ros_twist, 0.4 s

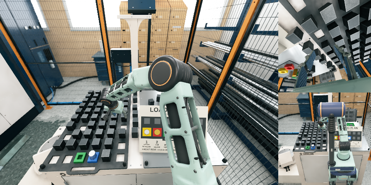R 595 238 144, 45 -9 -89, 26 97 3, 72. Base. Camera 9 131 707, 84 -4 -54, -5 -100 0

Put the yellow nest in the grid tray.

twist: {linear: {x: 0.136, y: -0.197, z: -0.009}, angular: {x: 0.05, y: 0.13, z: -0.23}}
gripper: {position: 0.072}
cmd_vel: {linear: {x: 0.000, y: 0.000}, angular: {z: 0.000}}
